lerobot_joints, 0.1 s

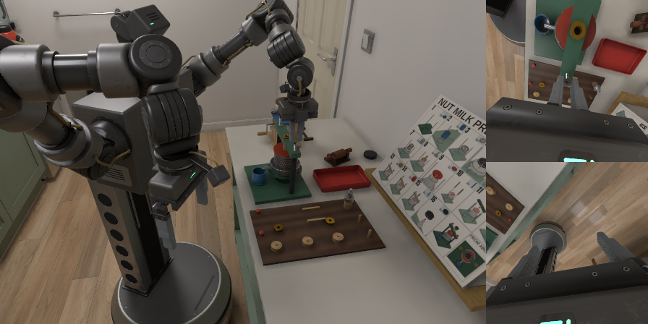R joints -17 142 34 109 -76 48 139, 423 -387 344, 0 0 -100, 0 -100 0, 110. L joints 131 17 -115 101 -71 36 114, 503 142 244, 0 0 -100, 85 52 0, 14. Torso joints 643. Base. Camera 686 -755 768, -31 77 -56, 93 36 -2
{"right_j1.pos": -16.9, "right_j2.pos": 142.3, "right_j3.pos": 34.1, "right_j4.pos": 108.6, "right_j5.pos": -76.2, "right_j6.pos": 48.2, "right_j7.pos": 139.0, "right_grip.pos": 100, "left_j1.pos": 130.7, "left_j2.pos": 16.8, "left_j3.pos": -115.0, "left_j4.pos": 101.5, "left_j5.pos": -70.6, "left_j6.pos": 35.6, "left_j7.pos": 113.7, "left_grip.pos": 13, "t1.pos": 643.4, "forward.pos": 0.0, "left.pos": 0.0, "turn_left.pos": 0.0}

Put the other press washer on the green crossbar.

{"right_j1.pos": -16.8, "right_j2.pos": 142.3, "right_j3.pos": 34.1, "right_j4.pos": 108.7, "right_j5.pos": -76.2, "right_j6.pos": 48.2, "right_j7.pos": 139.0, "right_grip.pos": 100, "left_j1.pos": 130.4, "left_j2.pos": 16.8, "left_j3.pos": -115.0, "left_j4.pos": 101.6, "left_j5.pos": -70.5, "left_j6.pos": 35.3, "left_j7.pos": 113.9, "left_grip.pos": 10, "t1.pos": 643.4, "forward.pos": 0.0, "left.pos": 0.0, "turn_left.pos": 0.0}
